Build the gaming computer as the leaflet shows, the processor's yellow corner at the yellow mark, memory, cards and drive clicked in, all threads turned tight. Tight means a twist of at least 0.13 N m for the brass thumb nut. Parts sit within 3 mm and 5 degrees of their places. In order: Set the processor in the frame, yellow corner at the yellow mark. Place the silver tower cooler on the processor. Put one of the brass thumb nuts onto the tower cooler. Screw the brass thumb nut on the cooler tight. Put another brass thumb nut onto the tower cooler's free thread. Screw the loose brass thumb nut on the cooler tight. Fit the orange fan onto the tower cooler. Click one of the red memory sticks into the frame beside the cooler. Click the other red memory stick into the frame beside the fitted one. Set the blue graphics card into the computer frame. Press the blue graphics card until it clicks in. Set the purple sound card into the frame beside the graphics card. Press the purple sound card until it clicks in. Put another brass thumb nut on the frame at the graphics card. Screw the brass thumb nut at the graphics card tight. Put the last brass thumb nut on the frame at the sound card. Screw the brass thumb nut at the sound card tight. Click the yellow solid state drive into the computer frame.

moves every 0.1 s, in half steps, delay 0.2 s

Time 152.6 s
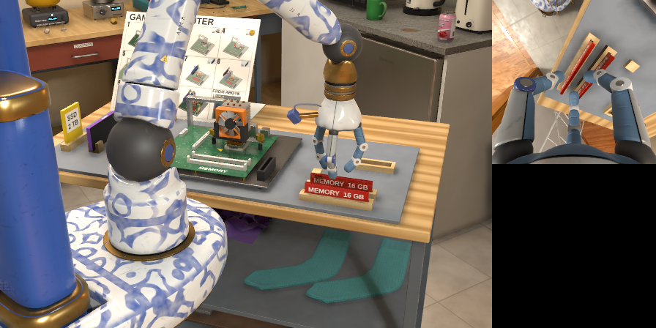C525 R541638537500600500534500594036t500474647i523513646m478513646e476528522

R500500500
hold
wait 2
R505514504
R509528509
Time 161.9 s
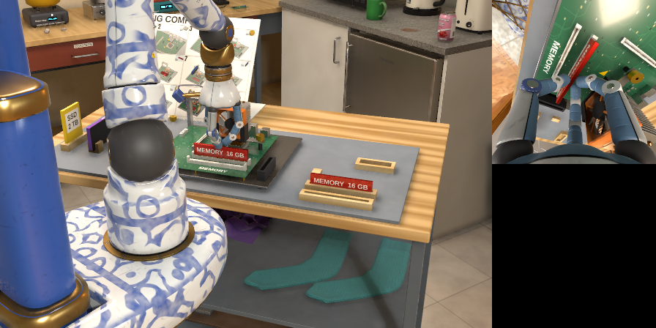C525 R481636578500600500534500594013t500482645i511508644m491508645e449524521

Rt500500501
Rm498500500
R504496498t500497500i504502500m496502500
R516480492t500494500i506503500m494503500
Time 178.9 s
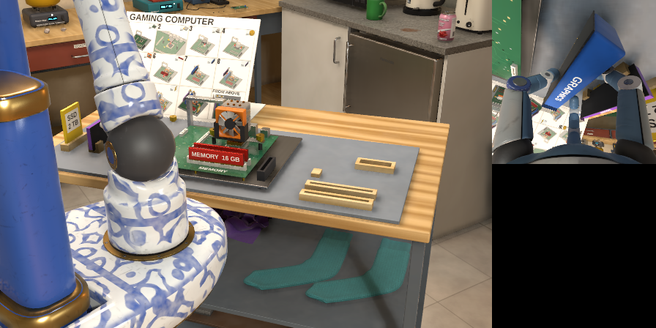C525 R423641609510595530406499533052t500468647i531518647m470517647e430531528

Rt500522494i489491498
Rt500526491i491491498m509491498
Rt500529487i494491498m504491499
Rt500529486i495491498m503491499
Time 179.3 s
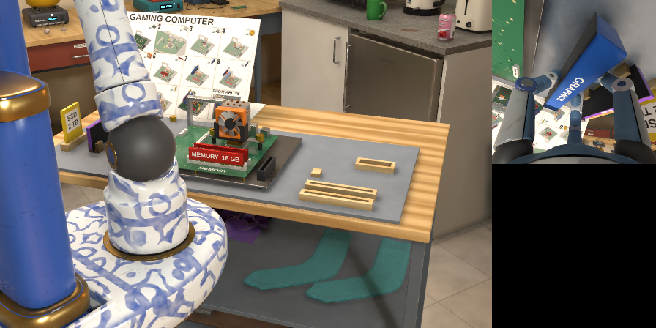C525 R423641609510595530406499534043t500472649i524518648m477518648e430531528

Rt500529485i496490498m502491498
hold
hold
R496476500
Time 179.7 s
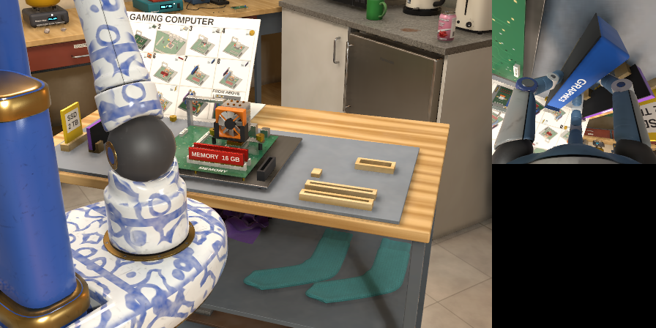C525 R423641609510595530406499533043t500475648i525520649m477521649e430531528

R500450500
R527432500
R555430498
R577446496
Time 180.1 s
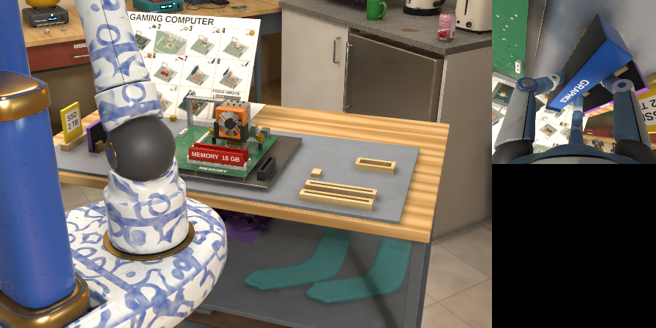C525 R423636609510595530406499533044t500477646i525522649m477523648e431529526

R589464494
R594472494
R595474496
R594482494
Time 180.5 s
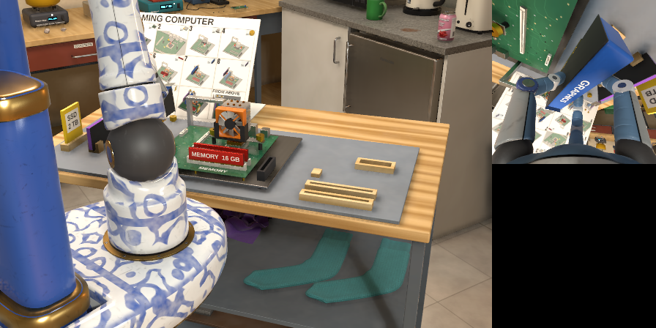C525 R440625609509595530406499533044t500477646i525523649m476523648e443524519

R588496495
R562522497497502499500
R529542499e498510526
R509534500e491508518
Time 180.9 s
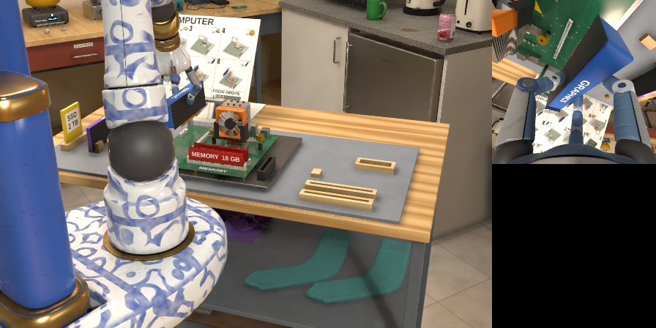C525 R459623608509595530406499533044t500477646i525523649m476523648e448523519

R501510497502500499500
hold
hold
R504504498502498508500
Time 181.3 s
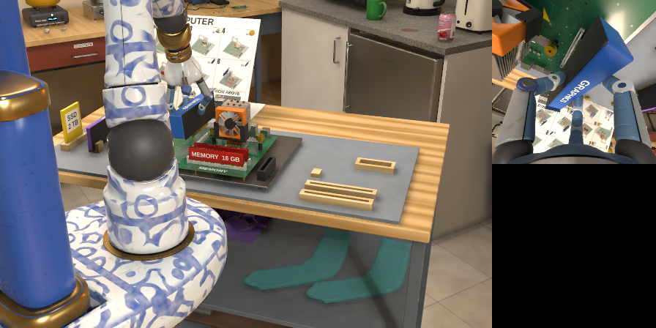C525 R461629608510595529406499534044t500477646i525523649m476523648e447524521

R509508495507496517500
R511508492508496519500
R508504494507496514500
R503502496505498509500
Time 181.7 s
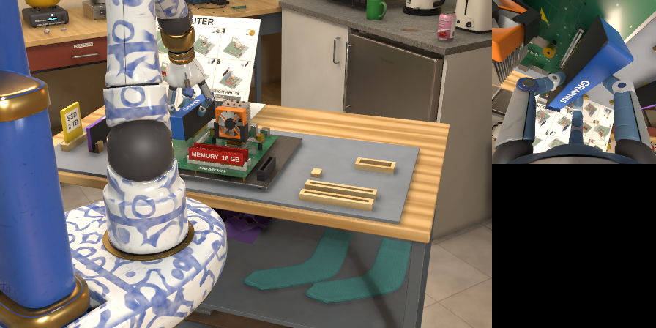C525 R462630608504595531406493532044t500477646i525523649m476523648e450524521

hold
hold
hold
R502500499
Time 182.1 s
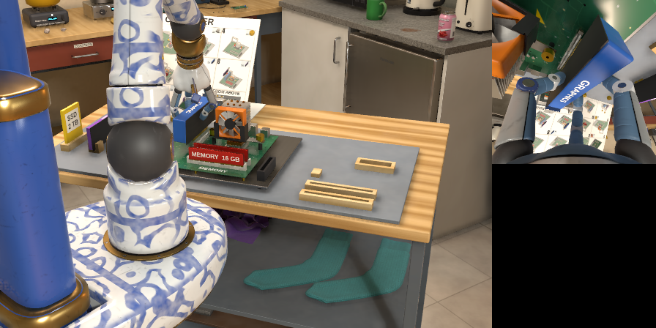C525 R463631607497594534406485531044t500477646i525523649m476523648e454524520

R502506499501500502500
R502508499
R502506499
R502504499
hold
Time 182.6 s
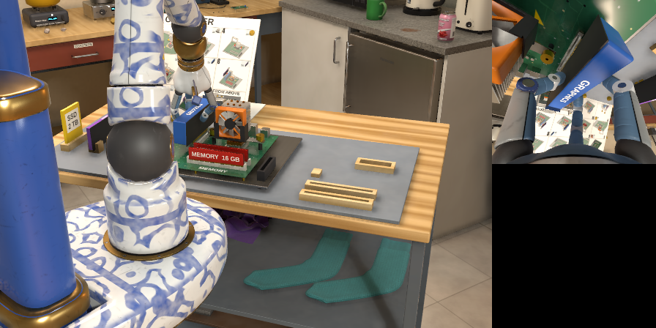C525 R463632607496594535406484531044t500477646i525523649m476523648e455524521

R499498498
R499496498
hold
hold
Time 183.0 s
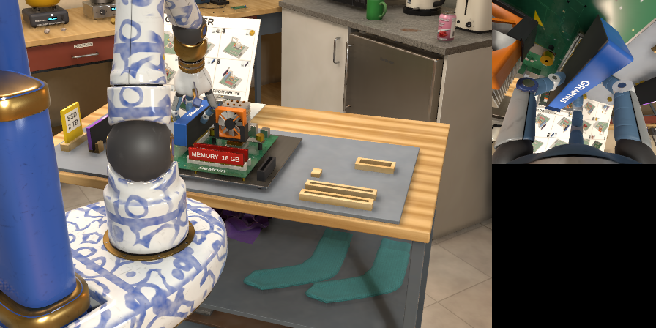C525 R463633607496594535406485531044t500477646i525523649m476523648e455524522

R500498500
R500502500501500502500
R500506500
R500506500
R500508500
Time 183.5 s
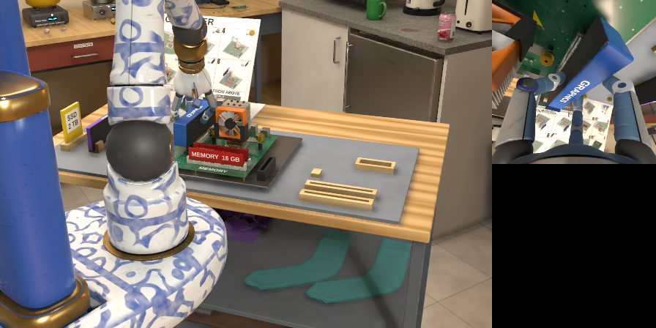C525 R463633607495594535406484531044t500478646i525523649m476524648e455524522

R500512500t500498501
R502496499t500496503
R501496497t500496503
Rt500503501
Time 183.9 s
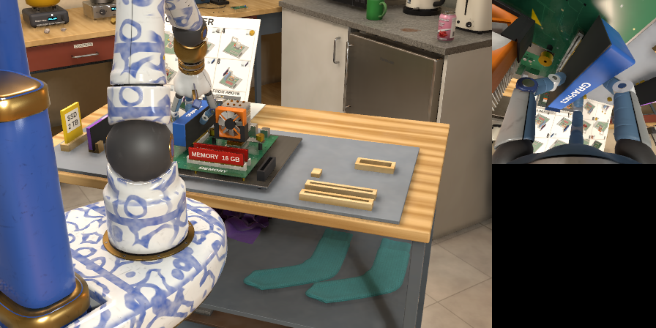C525 R463633607495594535406484531044t500473648i524520649m476520648e455524522

Rt500511497
Rt500518493
hold
R502502499t500509496
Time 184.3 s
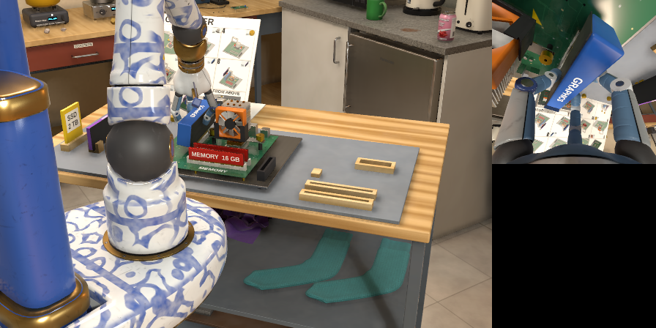C525 R463633607495593535406484530043t500471649i524516648m476518648e455524522

R502496499t500513494
R502494499t500517492
Rt500522490
Rt500526488
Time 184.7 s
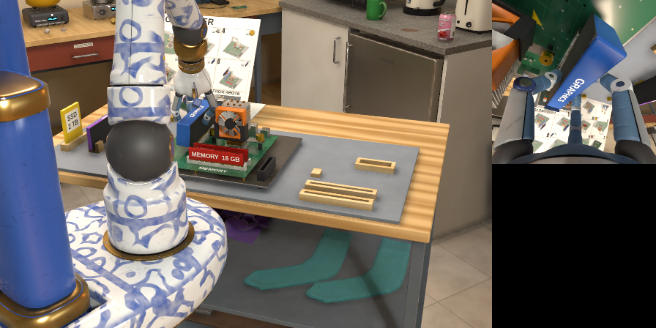C525 R463633607495594535406484531043t500471648i524517649m476519648e455524522

R500496500t500527488
hold
hold
R497498499499502498500
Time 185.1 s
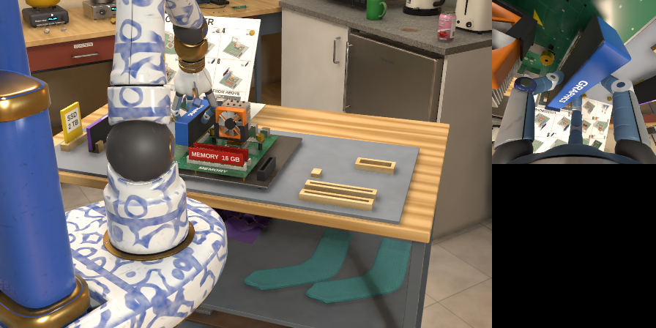C525 R463633607495594535406484531043t500475646i524521649m476522648e455524522

R493498499498506496500
R493502499500506496500
R497504499501504497500
R499506498
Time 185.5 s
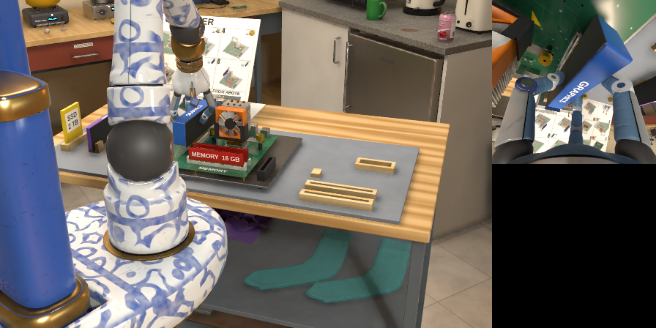C525 R462633607497594534407485533043t500476646i524521649m476522648e454524522

R500508500
hold
R500498500
R502496499t500499502
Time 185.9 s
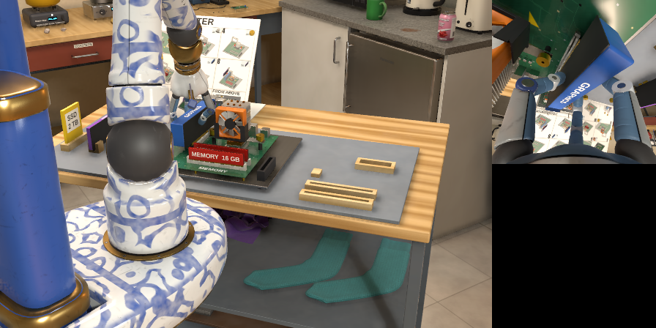C525 R462634607499594535407486534044t500478646i523523649m475524648e453525523

R502498499t500498502
Rt500500502
Rt500507499
Rt500514495
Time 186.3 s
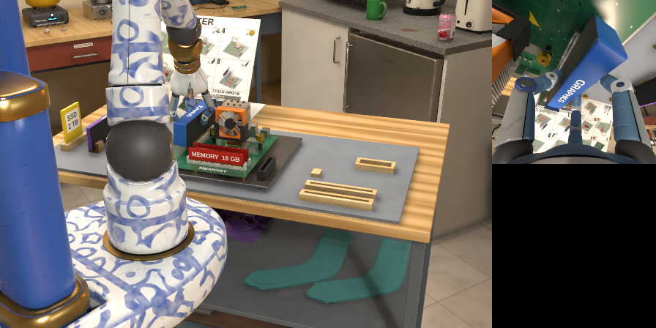C525 R462633607499594535407486534043t500471649i523517648m476519648e453524522

Rt500521491
R501502497
R501496497t500507497
R502492499t500510496
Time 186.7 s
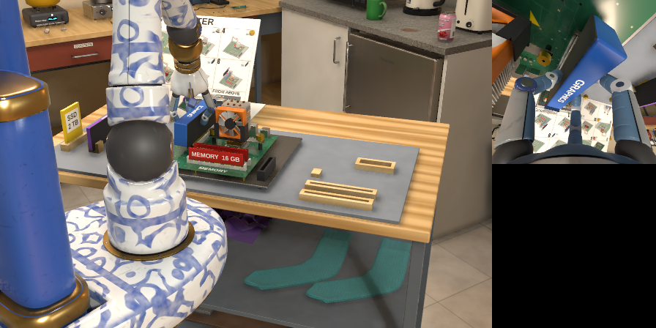C525 R462634607499594535407486534043t500473648i523519649m476520648e453524522

R500494500t500514495
R500496500t500521492
Rt500526490
Rt500527488i496492498
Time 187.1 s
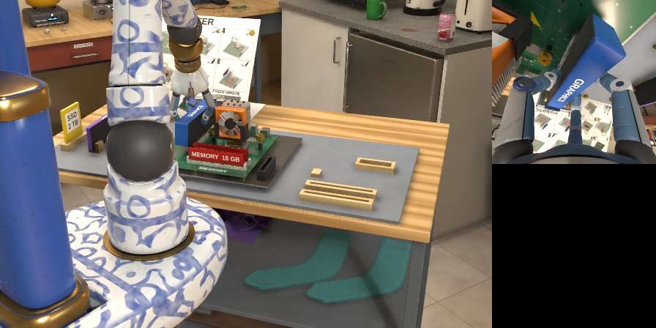C525 R462633607498594534407486534043t500471648i524516649m476519648e453524522

R497498499498502496500
R495500498495504491500
R495502498495504491500
R497504499
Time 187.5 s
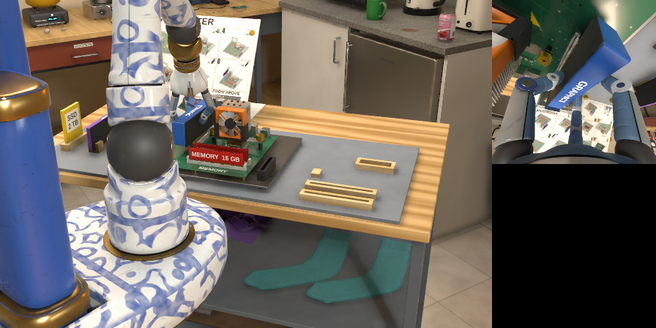C525 R462633607501594533407489535043t500475647i523521649m475522648e451525522

R499506498
R499506498
hold
R502506499
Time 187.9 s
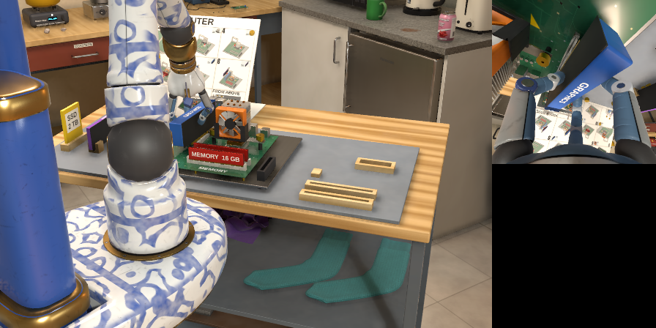C525 R461634607504595532407491536043t500477646i522523649m475523648e450525523

R502496499
hold
hold
hold
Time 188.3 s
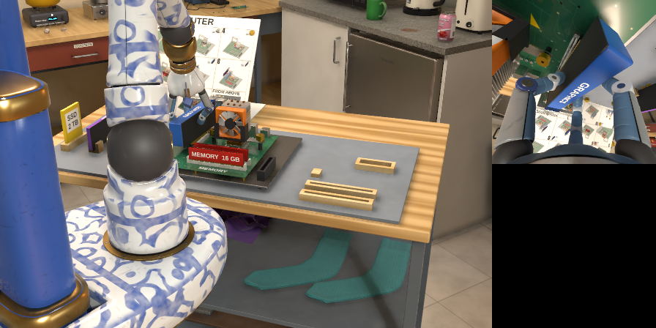C525 R461634607504595532407491536044t500477646i523523649m475523648e450525523

hold
hold
R501496497
R501494497
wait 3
R502496499502498504500
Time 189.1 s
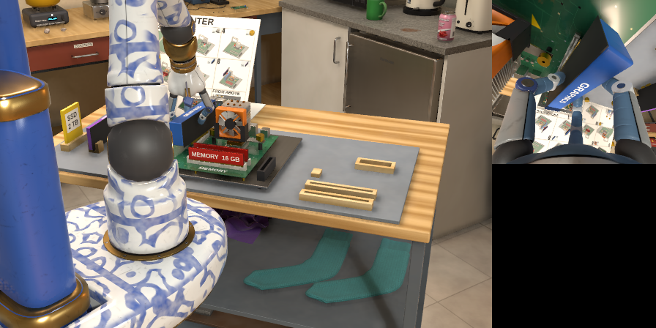C525 R461634607503595532407491536044t500477646i523523649m475523649e450525523

R505498497506492508500
R510500497507490510500
R509502495506492508500
R505504497505496506500
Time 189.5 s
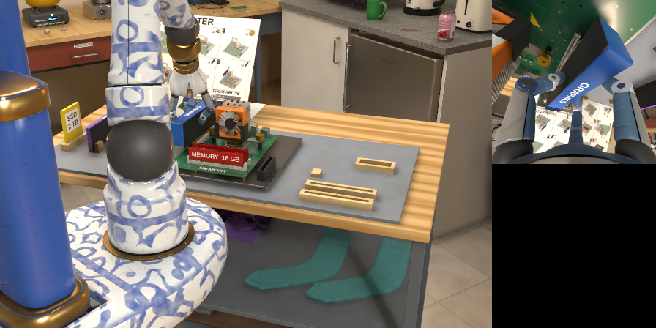C525 R462634607498594535406486532044t500477646i523523649m475523648e454524522

R504508498502498504500
R502510499
R500498500500500500500
R501496497t500499501
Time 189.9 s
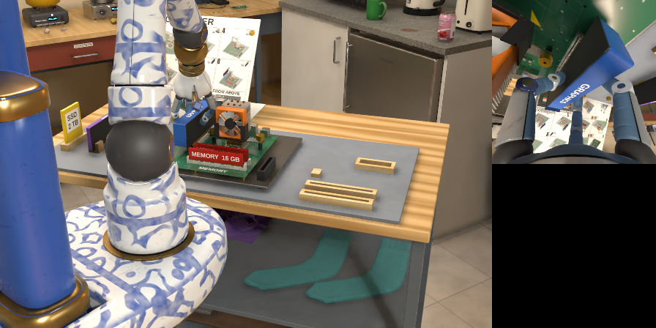C525 R463634607495593537406483529044t500478646i522523649m475524649e456524522

Rt500499502
hold
Rt500508499
Rt500515496
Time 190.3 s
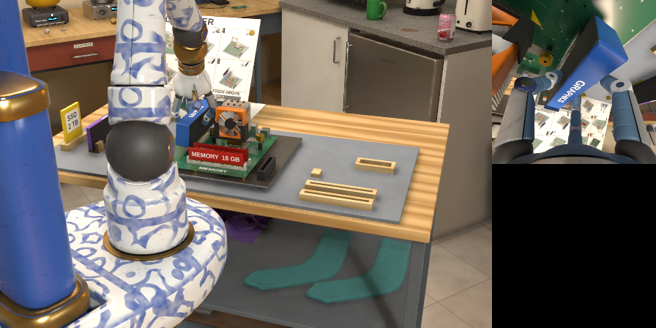C525 R463633607495593537406483529043t500470649i523517648m476518648e456524521

Rt500521492
R502502499498500501500
R502498499t500507496
Rt500510495
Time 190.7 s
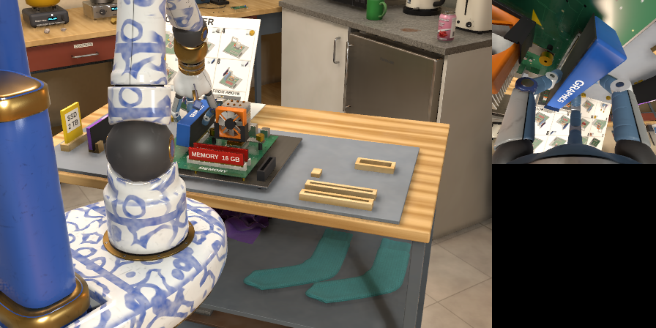C525 R463633607495593537406483529043t500473649i523518648m475519648e456524521

Rt500514493
Rt500520491
Rt500524490
R500496500499502498500t500525490
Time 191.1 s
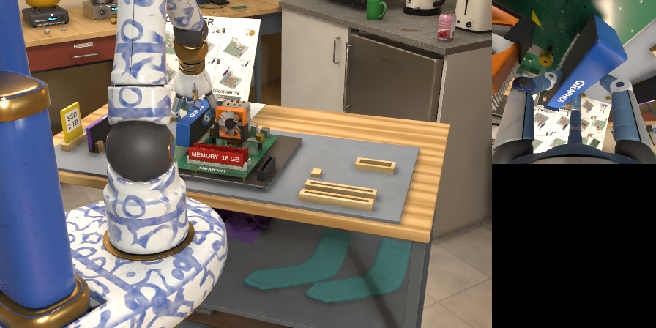C525 R463633607494593536406483529043t500472647i523518648m476519648e456524521

R496498502497504495500
R493498504494508489500
R493500504495506491500
R496504502497504495500
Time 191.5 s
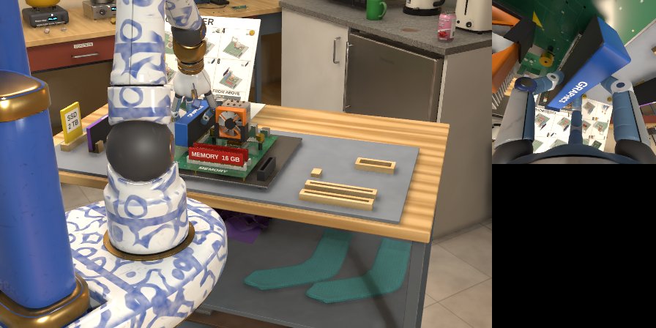C525 R463634607499594534406487532043t500475647i523521649m476522648e454524522

R500506500
R499508498
hold
R500498500500500500500
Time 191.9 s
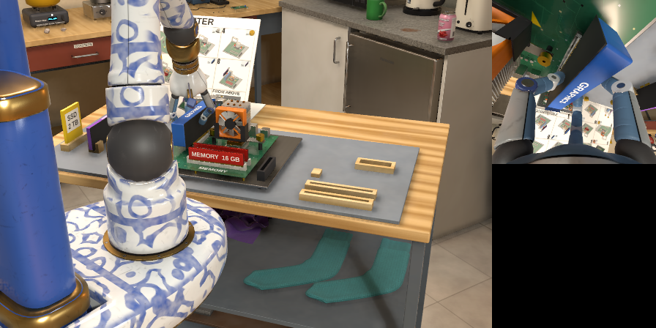C525 R462634608502594534407489534043t500477646i522522649m475523648e452525523

R502496499t500500501
hold
Rt500503501
Rt500510498
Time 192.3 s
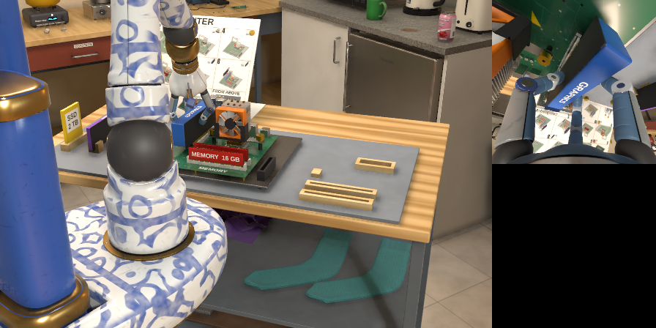C525 R462634608502594534407490534043t500472648i523518648m476519648e452525523

Rt500517494m502491498
Rt500522491
R500496500498500501500
R500492500t500507497
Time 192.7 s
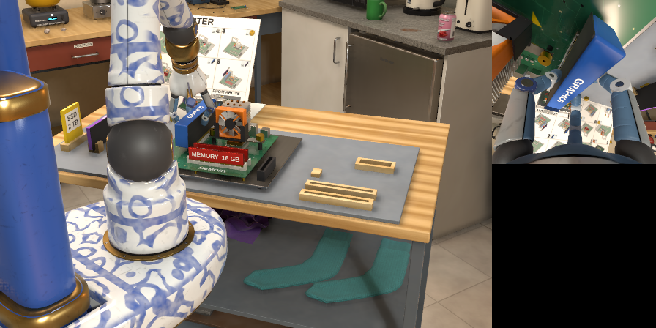C525 R462634608502594533407490534042t500472648i523518648m476519648e452525523

R500490500500500500500t500510496
Rt500515494
Rt500522491
Rt500526488
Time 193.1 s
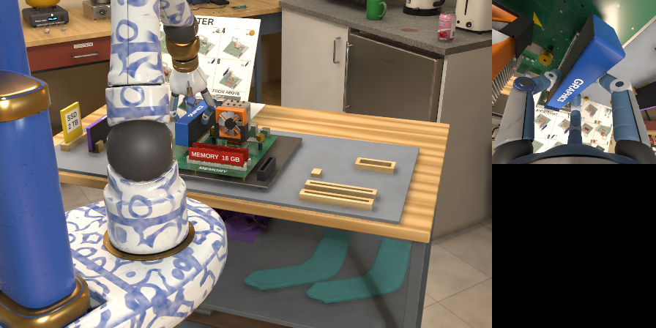C525 R462633608502595533407490534043t500470648i523516648m476518648e452525523

Rt500529486
R497498499499502498500
R495500498498502496500
R495504498498502496500
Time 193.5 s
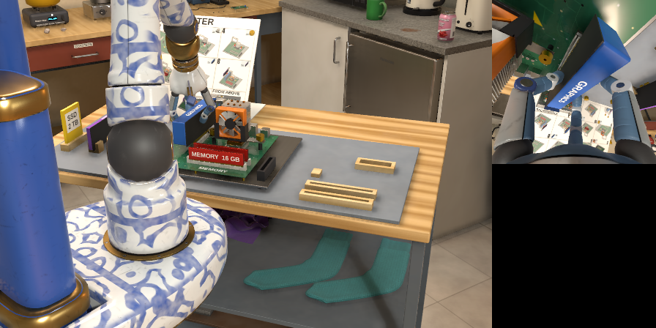C525 R462633608502595532407490535043t500476646i522521649m476522648e451525523

R498506496
R501506497
R499506498
hold
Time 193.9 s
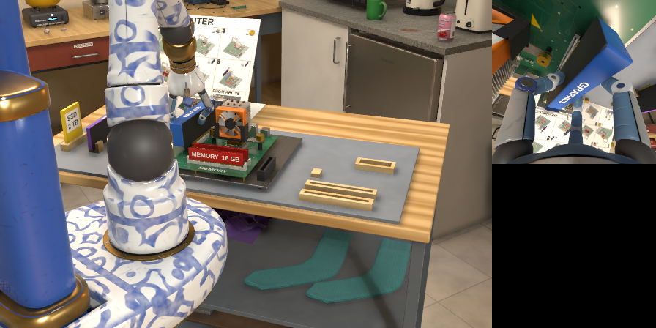C525 R461634607504595532407492536043t500477646i522522649m475523648e450525523

Rt500500501
R500498500t500499502
R502498499t500500502
Rt500507500
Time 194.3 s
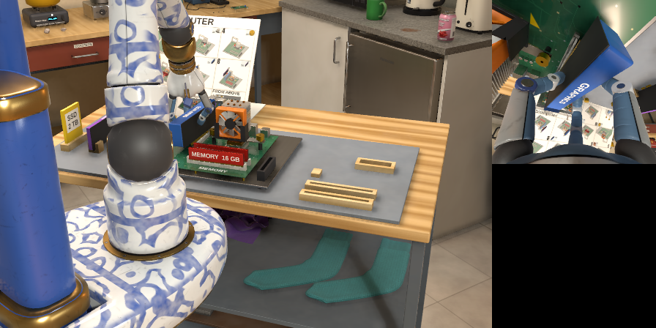C525 R461634607504595532407492536043t500473648i522519648m475520648e450525523

Rt500514497
Rt500520493
hold
R501502497
